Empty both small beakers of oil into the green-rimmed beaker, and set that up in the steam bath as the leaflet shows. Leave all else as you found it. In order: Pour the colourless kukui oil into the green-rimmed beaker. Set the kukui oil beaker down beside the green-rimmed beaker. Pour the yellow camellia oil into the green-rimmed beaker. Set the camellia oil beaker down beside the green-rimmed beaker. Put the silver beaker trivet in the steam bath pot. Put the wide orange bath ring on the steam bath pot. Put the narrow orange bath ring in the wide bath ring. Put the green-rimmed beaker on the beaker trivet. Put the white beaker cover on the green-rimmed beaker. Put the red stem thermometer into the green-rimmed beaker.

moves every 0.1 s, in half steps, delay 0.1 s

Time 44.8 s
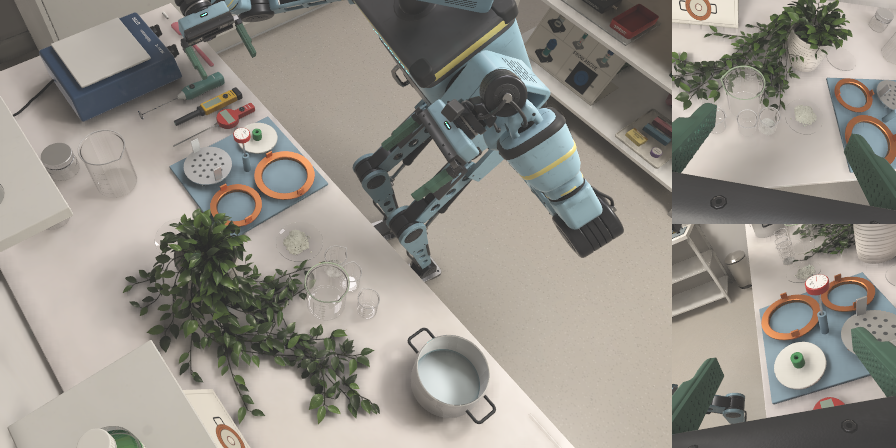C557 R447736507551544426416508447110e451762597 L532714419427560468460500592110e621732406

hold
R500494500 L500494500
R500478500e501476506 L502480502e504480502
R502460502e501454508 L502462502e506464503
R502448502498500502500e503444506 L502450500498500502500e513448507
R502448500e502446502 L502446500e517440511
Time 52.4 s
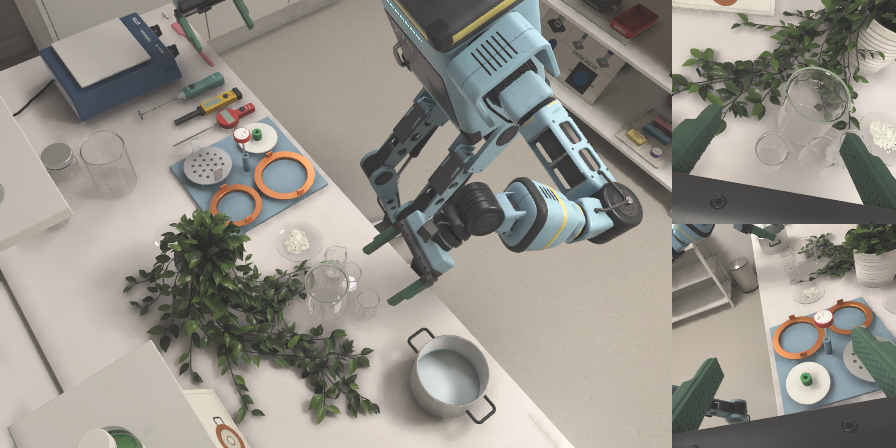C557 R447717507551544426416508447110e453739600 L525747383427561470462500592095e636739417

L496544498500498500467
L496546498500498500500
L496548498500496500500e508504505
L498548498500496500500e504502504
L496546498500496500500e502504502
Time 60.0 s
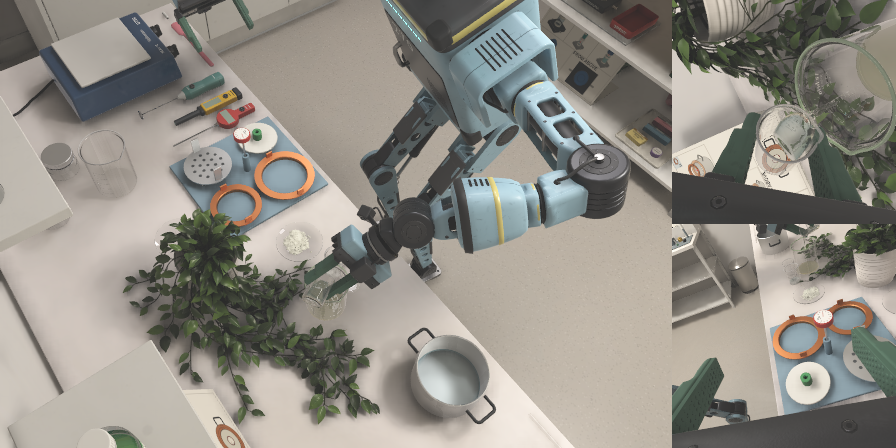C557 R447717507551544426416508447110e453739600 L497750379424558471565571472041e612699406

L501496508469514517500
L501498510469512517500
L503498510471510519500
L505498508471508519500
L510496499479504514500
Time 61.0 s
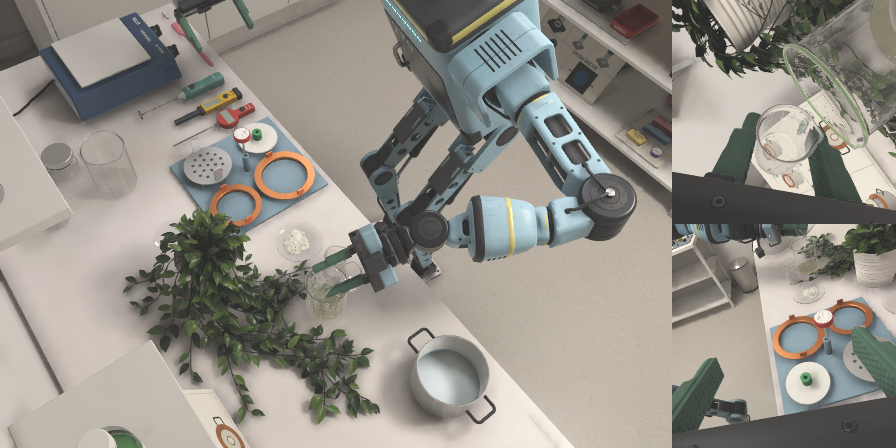C557 R447717507551544426416508447110e453739600 L498748381411528465544565439041e623720407

L489502515492506505500e498548504
L497498506492502505500e507544507
L504502500493500507500
L504498500491502509500
L502500502491502507500e509554515
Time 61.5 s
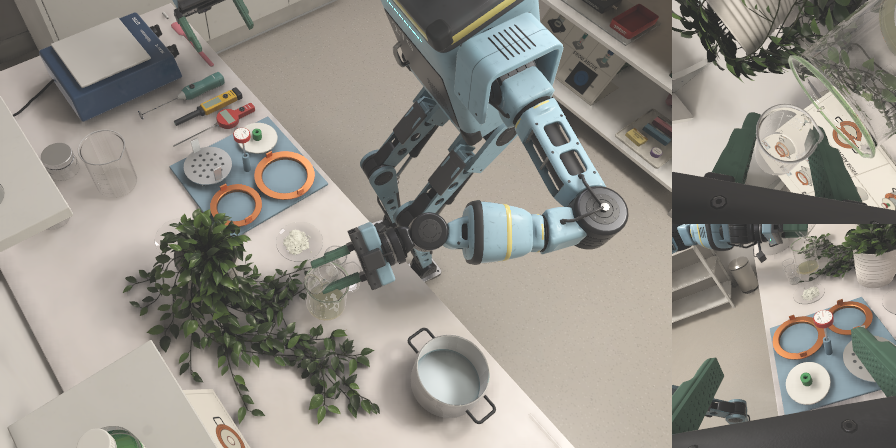C557 R447717507551544426416508447110e454739600 L497749383408521466540563433041e624731409

hold
L500498500e503520506
Le500508502
hold
hold
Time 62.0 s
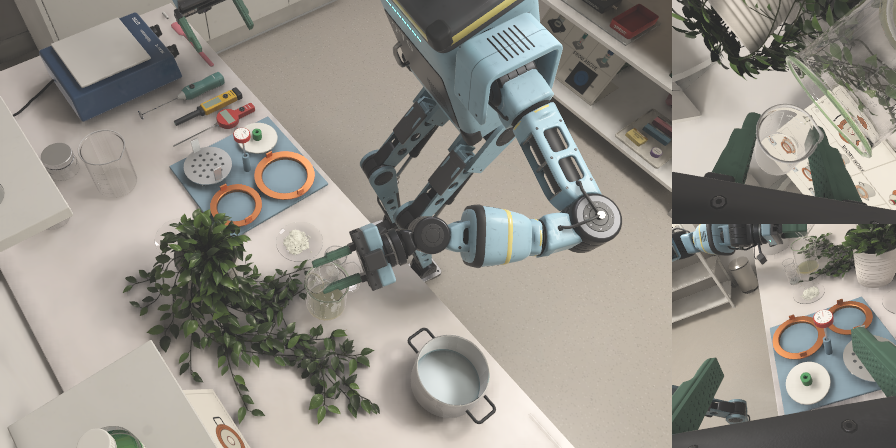C557 R447717507551544426416508447110e453739600 L498748383408518466538561431041e625739411

hold
hold
hold
hold
hold
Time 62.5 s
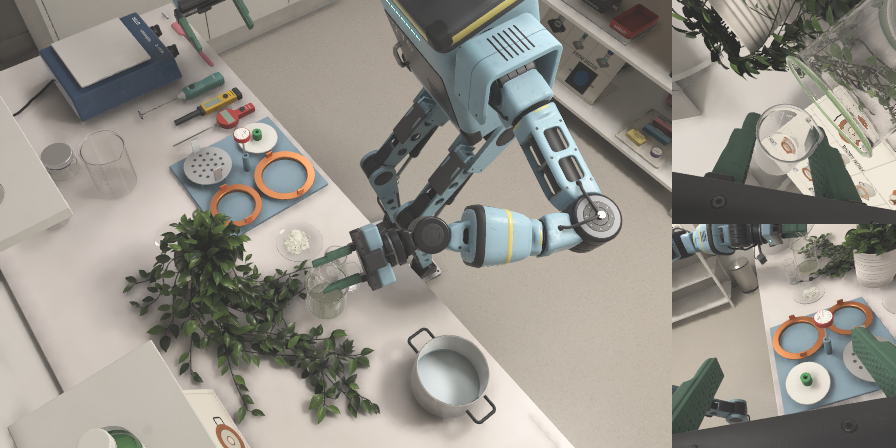C557 R447717507551544426416508447110e453739600 L498748383408518466538561431041e625739411

hold
hold
hold
hold
hold
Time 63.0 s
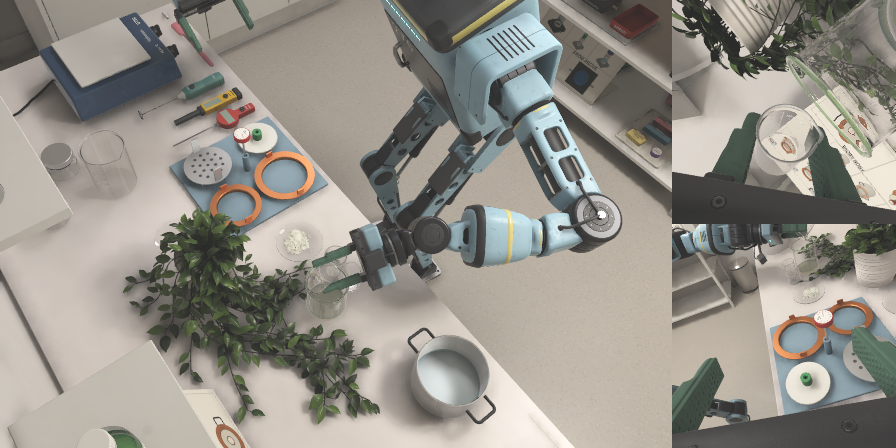C557 R447717507551544426416508447110e453739600 L498748383408518466538561431041e625739411

hold
hold
hold
hold
hold
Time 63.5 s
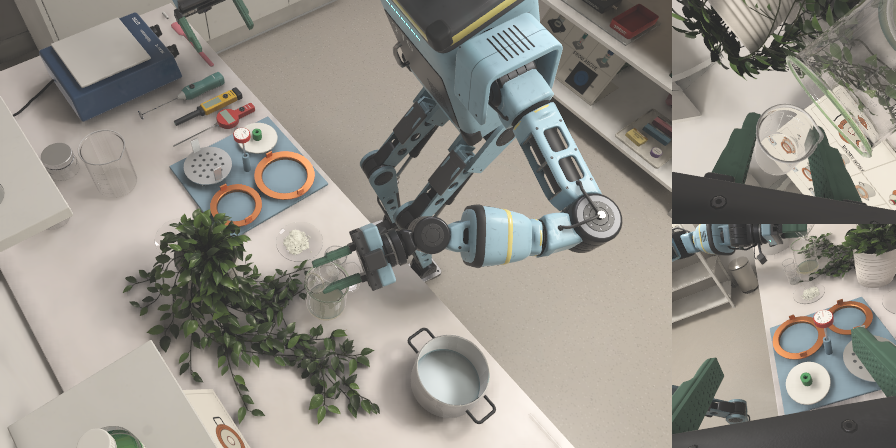C557 R447717507551544426416508447110e453739600 L498748383408518466538561431041e625739411

hold
hold
hold
hold
hold
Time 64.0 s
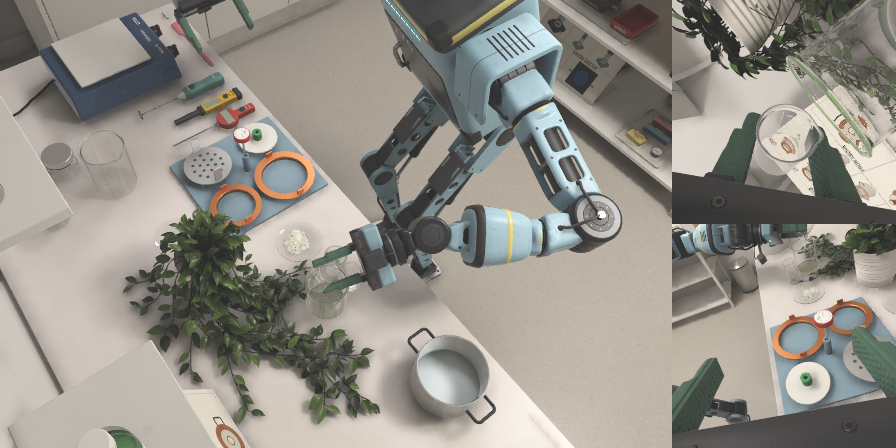C557 R447717507551544426416508447110e453739600 L498748383408518466538561431041e625739411

hold
hold
hold
hold
hold
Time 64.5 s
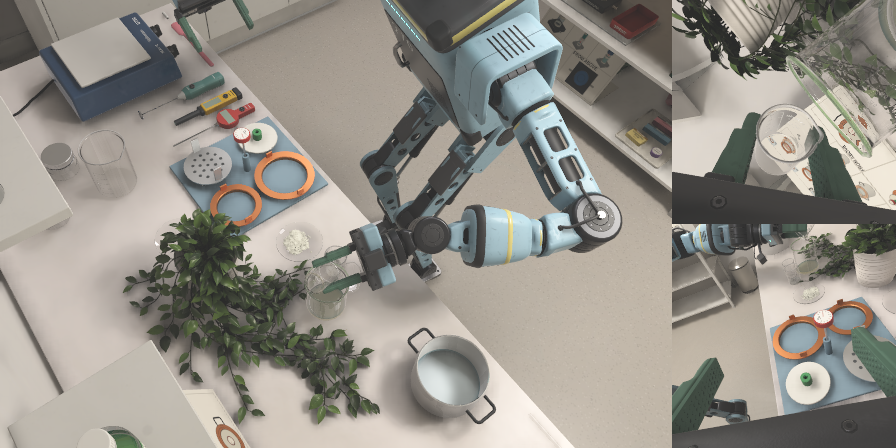C557 R447717507551544426416508447110e453739600 L498748383408518466538561431041e625739411

hold
L500500498506498496500
L497502494513496491500e491472489
L496502494521496484500e485462485
L493502493527496482500
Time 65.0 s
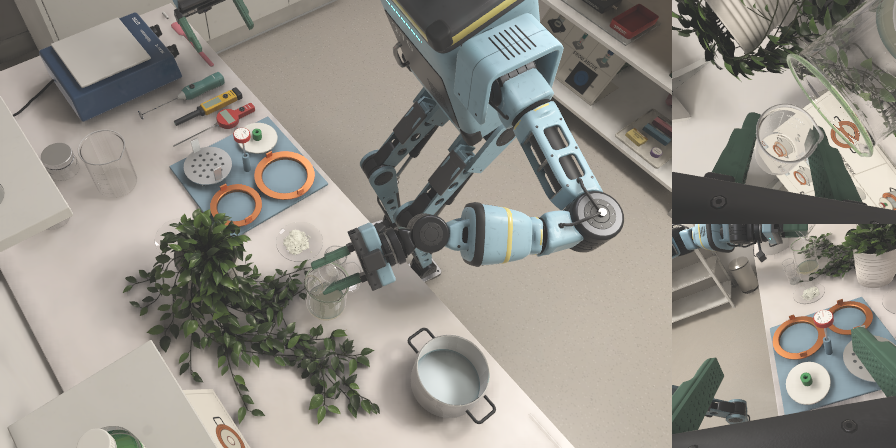C557 R447717507551544426416508447110e453739600 L497749382409525466542564436041e624736410

L495500490529492481500
L499502488529490481500
L499502490529490481500
L497502492531490481500
L497504492531488483500
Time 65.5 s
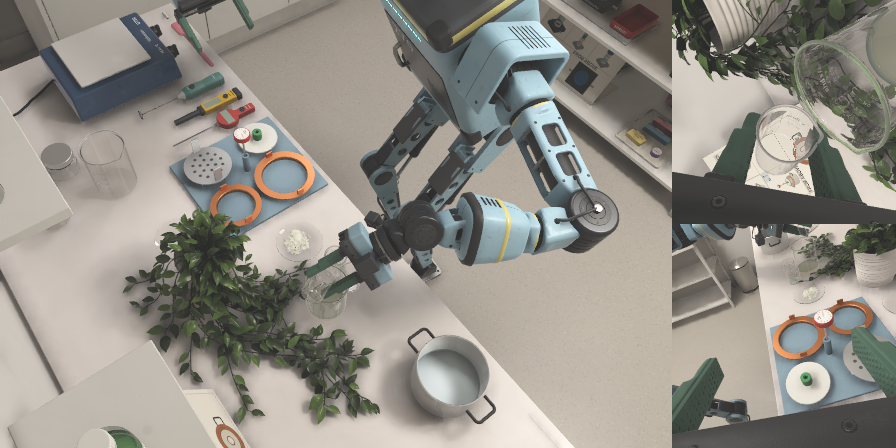C557 R447717507551544426416508447110e453739600 L497749380418549469558570459041e618730407

L499502492529484485500
L503502494529482485500
L503500494529482487500
L503500494529480489500
L503498494527478490500
